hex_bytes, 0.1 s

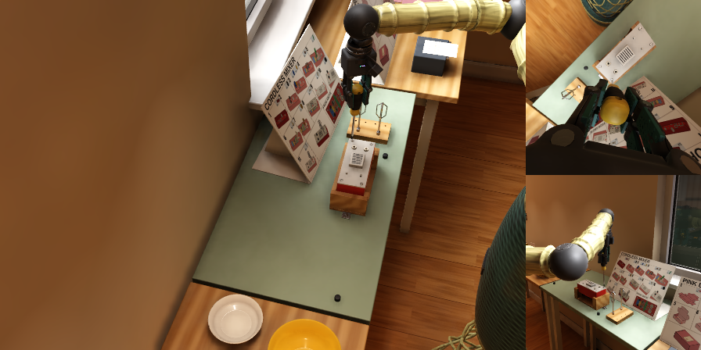R 215 1114 1292, 1 100 -6, -97 0 -26, 31. Base. Camera 1393, -3 74 67, 100 4 0

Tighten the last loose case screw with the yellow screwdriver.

7FE80480582C7FF589CEB800800800
